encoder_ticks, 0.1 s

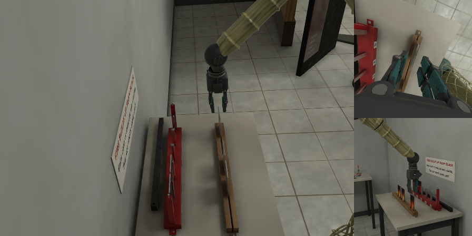R joints 141 20 15 101 -33 -50 99, 748 -260 175, -5 0 -100, -97 -24 4, 34. Torso joints 625. Base. Camera 578 829 1009, 24 -74 -63, -96 -25 -7
3648,2279,2214,3200,1671,1482,3177,34,625,0,0,2048

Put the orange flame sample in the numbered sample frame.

3645,2278,2209,3203,1668,1488,3175,33,625,0,0,2048
